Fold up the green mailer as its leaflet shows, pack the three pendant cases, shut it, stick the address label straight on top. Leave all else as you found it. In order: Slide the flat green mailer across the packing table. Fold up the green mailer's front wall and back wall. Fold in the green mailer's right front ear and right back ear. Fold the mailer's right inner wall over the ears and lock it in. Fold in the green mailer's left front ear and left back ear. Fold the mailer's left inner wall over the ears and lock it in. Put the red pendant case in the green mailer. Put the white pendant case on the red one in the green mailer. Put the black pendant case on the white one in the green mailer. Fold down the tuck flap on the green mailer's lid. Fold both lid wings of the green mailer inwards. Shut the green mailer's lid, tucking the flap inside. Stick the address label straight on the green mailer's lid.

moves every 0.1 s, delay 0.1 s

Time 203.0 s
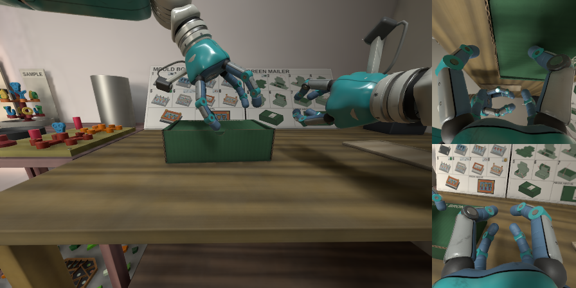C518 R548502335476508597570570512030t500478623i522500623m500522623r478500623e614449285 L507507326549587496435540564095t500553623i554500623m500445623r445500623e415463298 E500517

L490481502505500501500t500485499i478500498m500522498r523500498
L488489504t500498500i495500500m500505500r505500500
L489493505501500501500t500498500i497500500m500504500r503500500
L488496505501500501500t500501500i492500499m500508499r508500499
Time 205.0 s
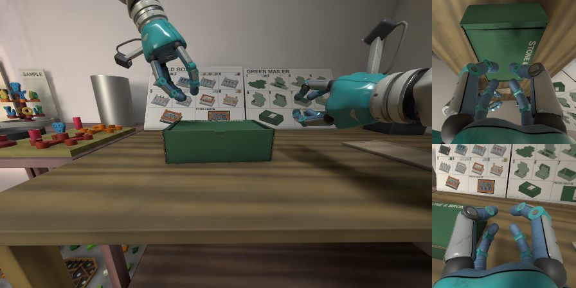C518 R548502335476508597570570512030t500478623i522500623m500522623r478500623e614450285 L483498337542591505432528568025t500518623i519500623m500480623r481500623e402458293 E500517

L494498502m500506500r505500500
L497498501t500497499i494500498m500506498r505500498
Lt500487493i481500489m500519489r519500490
L500498499t500496498i493500497m500507497r506500497
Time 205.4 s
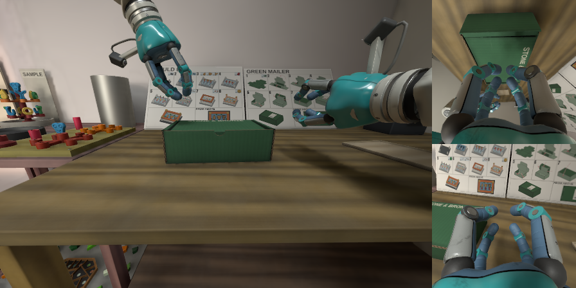C518 R548502335476508597570570512030t500478623i522500623m500522623r478500623e614450285 L480498338541591505431527567015t500514623i514500624m500485624r485500623e401458292 E500517

Lt500492496i488500493m500512493r512500493
R502499499 Lt500499500i497500499m500503499r502500499
R512498501500501500500 Lt500504503i506500503m500495503r495500504
R524498503499502500500e523502481 Lt500505503r494500504
